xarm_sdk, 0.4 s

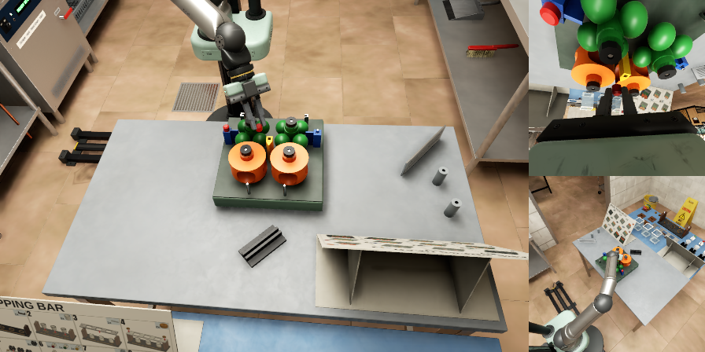R 707 261 197, 54 31 -79, -50 87 -1, 17. Base. Camera 1367 397 912, -56 -12 -82, -10 99 -7
arm.set_servo_cartesian([706.9, 260.8, 196.6, -179.5, 38.1, -149.6])
arm.set_gripper_position(131)
base.move(0.0, 0.0, 0.0)

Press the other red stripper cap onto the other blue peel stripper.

arm.set_servo_cartesian([671.5, 371.3, 191.1, -179.9, 38.4, -139.1])
arm.set_gripper_position(66)
base.move(0.0, 0.2, 0.0)
